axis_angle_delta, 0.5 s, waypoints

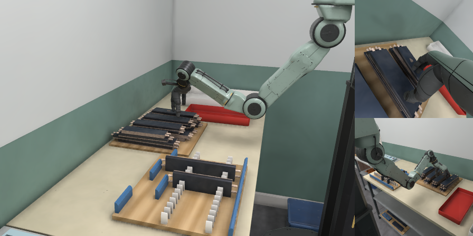R 694 -144 925, 0 0 -100, 30 -95 0, 74, tips 19 9 148, 31 103 150, 9 103 150, -13 48 79. Base. Camera 416 1432 1443, 16 -93 -33, -98 -18 2

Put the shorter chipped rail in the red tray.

position: 3.0 -8.3 0.2; rotation: -0.01 0.00 -1.00 27.6; gripper: 7.5; thumb: 0.0 0.0 0.0; index: 0.0 0.0 0.0; middle: 0.0 0.0 0.0; ring: 0.0 0.0 0.0
base: 0.0 0.0 0.0
